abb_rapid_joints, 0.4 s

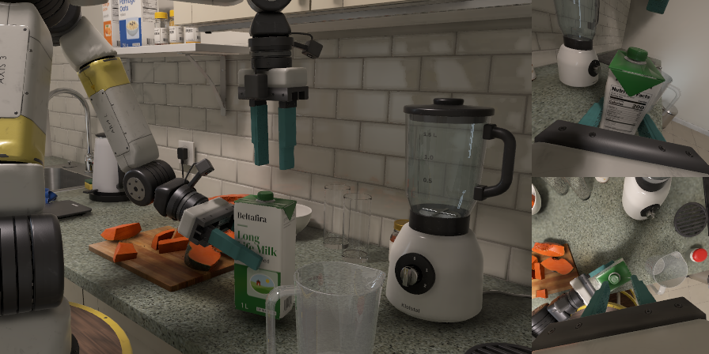R joints 107 -35 69 102 27 83 140, 468 -237 283, 4 -1 -100, -2 -100 1, 46. L joints -18 27 8 137 125 46 10, 466 -218 118, 27 -88 -38, -96 -29 0, 59. Camera -112 -790 415, 70 69 -20, 70 -71 1
T_ROB_R: MoveAbsJ [107.3,-34.9,69.4,102.5,26.7,82.6,140.1], vmax, fine, tool0;
T_ROB_R: g_MoveTo 46.0;
T_ROB_L: MoveAbsJ [-18.2,26.8,7.8,137.2,125.3,46.0,9.6], vmax, fine, tool0;
T_ROB_L: g_MoveTo 58.8;

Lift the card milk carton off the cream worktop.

T_ROB_R: MoveAbsJ [107.5,-35.7,71.4,102.2,26.4,84.4,140.5], vmax, fine, tool0;
T_ROB_L: MoveAbsJ [-18.0,26.7,7.8,137.3,125.1,46.3,9.7], vmax, fine, tool0;
T_ROB_L: g_MoveTo 53.0;
